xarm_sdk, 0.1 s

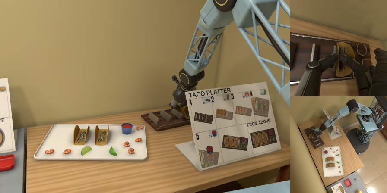R 913 -12 936, 59 -12 -79, 16 -95 27, 0, tips 0 -12 176, 30 111 167, 0 10 178, -30 111 167. Camera -207 509 1461, 89 -26 -37, -27 -96 4
arm.set_servo_cartesian([912.9, -11.6, 935.7, 161.2, -32.9, 20.1])
arm.set_gripper_position(0)
arm.move_thumb(0.0, -12.3, 175.9)
arm.move_index(30.3, 110.7, 167.4)
arm.move_middle(0.0, 10.3, 178.0)
arm.move_ring(-30.3, 110.8, 167.3)

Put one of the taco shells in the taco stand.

arm.set_servo_cartesian([912.7, -11.1, 932.0, 161.2, -32.9, 20.1])
arm.move_index(30.3, 111.6, 166.8)
arm.move_middle(0.0, 10.4, 178.1)
arm.move_ring(-30.3, 111.4, 167.3)
